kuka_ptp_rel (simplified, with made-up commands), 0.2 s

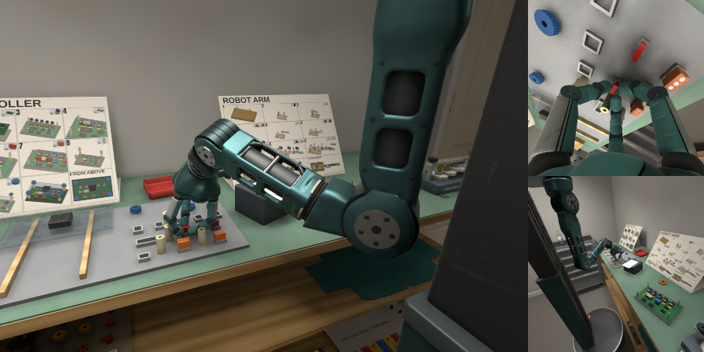R joints -36 -8 119 -24 -65 -134, 388 187 32, 19 22 -96, -98 9 -18, 15, tips 0 -17 152, 12 7 150, -14 8 152. Torso joints 740. Base. Camera -167 290 365, 83 -43 -36, -45 -89 3

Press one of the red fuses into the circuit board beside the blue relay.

PTP_REL {A1 -0.72, A2 0.41, A3 -0.32, A4 -1.08, A5 -0.75, A6 0.06}
GRIP(19.2)
SET_index({index_x 1.8, index_y 0.7, index_z 1.4})
